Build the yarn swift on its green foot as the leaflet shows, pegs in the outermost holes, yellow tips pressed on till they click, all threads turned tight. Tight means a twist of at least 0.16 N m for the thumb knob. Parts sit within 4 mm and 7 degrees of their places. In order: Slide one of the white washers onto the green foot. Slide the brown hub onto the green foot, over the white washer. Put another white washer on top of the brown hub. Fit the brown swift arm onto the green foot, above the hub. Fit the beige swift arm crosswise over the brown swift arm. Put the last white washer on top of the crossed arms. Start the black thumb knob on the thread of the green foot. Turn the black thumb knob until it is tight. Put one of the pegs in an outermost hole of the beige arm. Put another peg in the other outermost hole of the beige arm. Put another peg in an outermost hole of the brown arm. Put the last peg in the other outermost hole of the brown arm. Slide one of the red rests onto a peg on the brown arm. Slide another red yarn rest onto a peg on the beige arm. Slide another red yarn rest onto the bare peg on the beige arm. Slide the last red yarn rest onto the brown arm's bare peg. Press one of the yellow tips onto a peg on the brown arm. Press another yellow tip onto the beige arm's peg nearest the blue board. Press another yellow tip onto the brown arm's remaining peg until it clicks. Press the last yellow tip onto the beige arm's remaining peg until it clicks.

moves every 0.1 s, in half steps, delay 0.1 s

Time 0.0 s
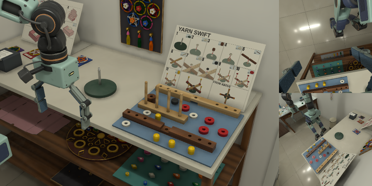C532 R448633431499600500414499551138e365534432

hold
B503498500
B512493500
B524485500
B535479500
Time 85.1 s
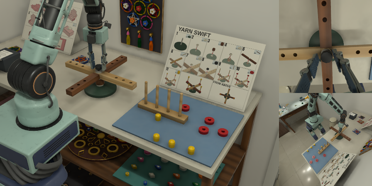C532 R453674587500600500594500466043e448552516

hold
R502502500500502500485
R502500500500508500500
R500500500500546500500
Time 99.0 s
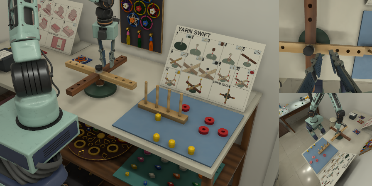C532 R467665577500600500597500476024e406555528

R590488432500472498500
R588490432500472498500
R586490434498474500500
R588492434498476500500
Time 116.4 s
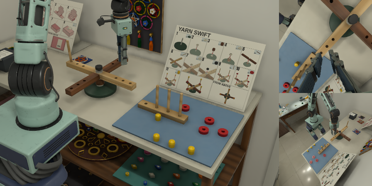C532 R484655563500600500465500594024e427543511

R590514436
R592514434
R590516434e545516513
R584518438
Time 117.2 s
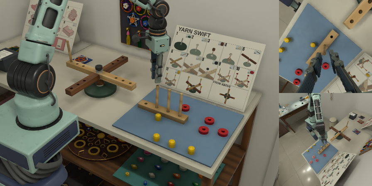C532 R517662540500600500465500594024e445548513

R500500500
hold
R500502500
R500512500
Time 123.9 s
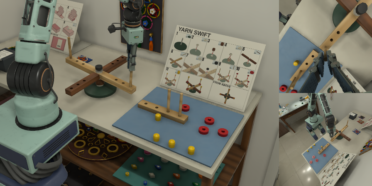C532 R491660560495600505465494594010e434545513

hold
hold
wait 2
R496506500
R494498502498500498500
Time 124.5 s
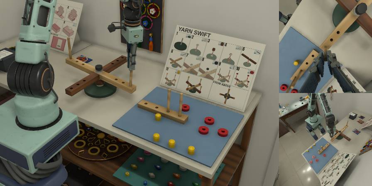C532 R491659560495600504465494594010e433545513

R490488505496500496500
R490484507494500494500
R492484507496500496500
R494488504498500498500
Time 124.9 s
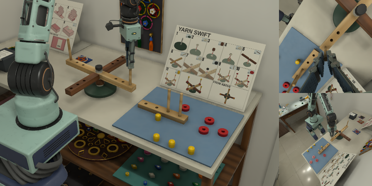C532 R489657561499600501465499594010e431544512

hold
R498498500
R500500500502500500513
hold
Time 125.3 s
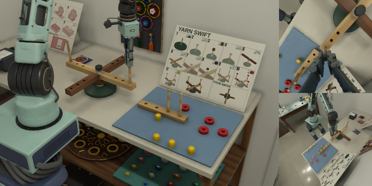C532 R489656561500600500465500594010e429544512

R500500500
hold
hold
hold
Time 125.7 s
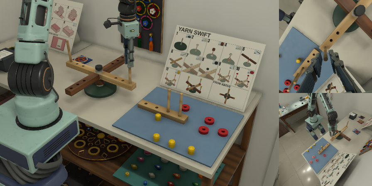C532 R489656561500600500465500594024e429544512

R500474500
R506452496
R534460474
R567486450498500500500
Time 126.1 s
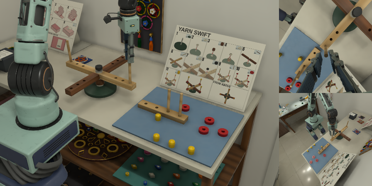C532 R490649561500600501465499594024e429542509

R584508438
R588518436
R588524436
R586528436
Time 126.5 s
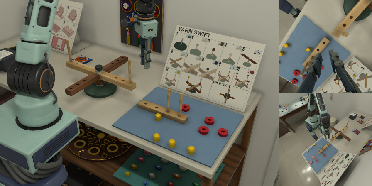C532 R508651547499600500465500594024e437544509

R584534436
R578540441
R559542456e545528517
R536542474
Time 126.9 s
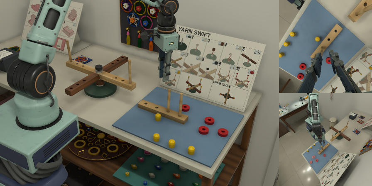C532 R525659534499600500465500594024e449549511

R515524489
R504508496
hold
hold
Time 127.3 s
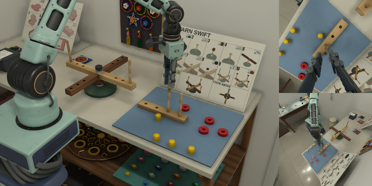C532 R529663532500600500465500594024e454552514

hold
hold
R502522502
R502546502
R502552500
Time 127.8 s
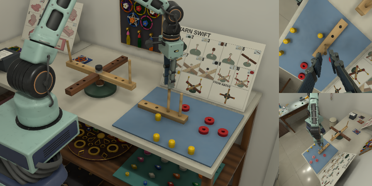C532 R529665532500600500465500594024e454553514

R500542500500498500500
R500524500
hold
hold
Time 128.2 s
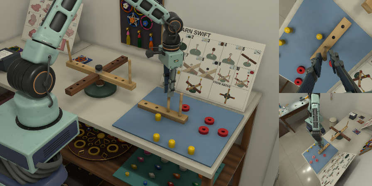C532 R529674532500600500465500594024e457556516

R500498500500500500476
R500500500
hold
hold
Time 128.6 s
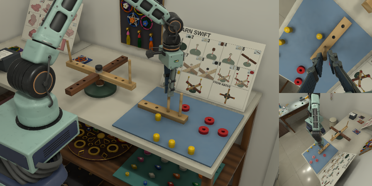C532 R529674532500600500465500594013e457556516

hold
hold
hold
hold
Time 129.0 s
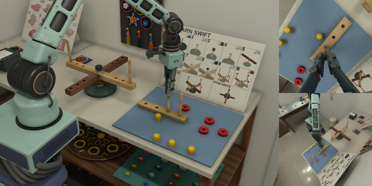C532 R529674532500600500465500594010e457556516

R500476500
R494452500
R466440506
R433444512
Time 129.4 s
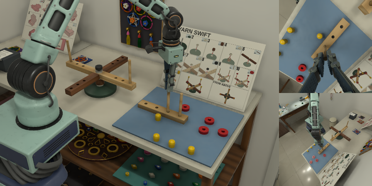C532 R528667532500600500465500594010e455554515

R411454520
R403468520
R399478521
R395480519
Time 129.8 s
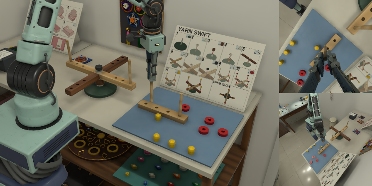C532 R509658536501600500464500593010e441544508

R397482519
R397482521500502502500
R395484523
R395484521500500502500
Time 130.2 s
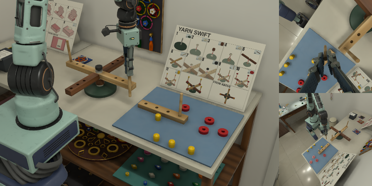C532 R486654540501600500465500594010e428537497

R397484521
R399482521
R397484521
R397484521
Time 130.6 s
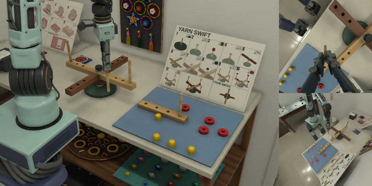C532 R464651545501600500465501594010e423534484

R395484521
R395486521
R395488521
R399492521
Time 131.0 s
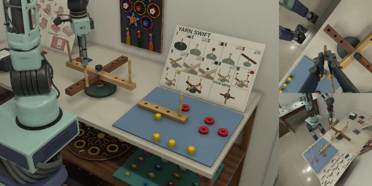C532 R441647549501600499465501594010e421533476

R423504515
R450514509502500504500
R476512506
hold
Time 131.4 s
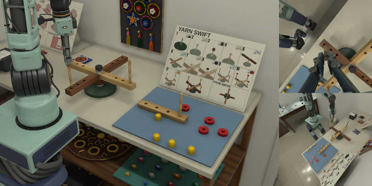C532 R427649551500600500465500594010e419533476

hold
hold
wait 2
R502502498
R502506496
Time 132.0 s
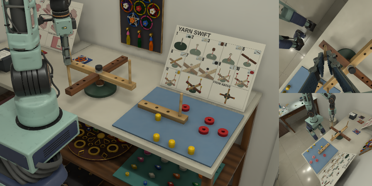C532 R426649551500600500465500594010e419533477

R504508494
R504508494
R502508496
R500510500
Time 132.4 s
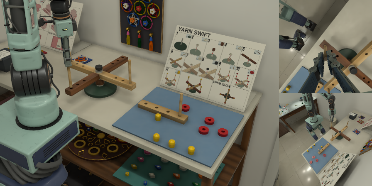C532 R427650550500600500465500594010e419533477

R500510500
R500508500
R498508498500500498500
R498508498502500498500
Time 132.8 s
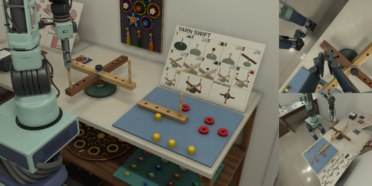C532 R427652550500600500465500594010e419533478

R498508498
R498506496502500498500
R498508496502500498500
R496508496504500498500
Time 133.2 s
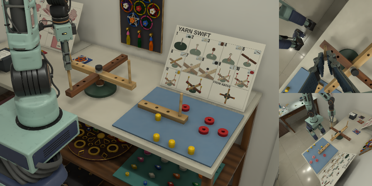C532 R427654550501600501465499594010e419533477

R496508496
R498508496502500500500
R498510498
R498510498500500500500
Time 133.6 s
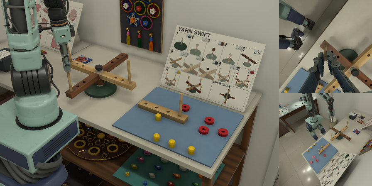C532 R426655549502600504465497594010e419533476

R498512498500500498500
R500512498
R500514498500500500500
R500514498
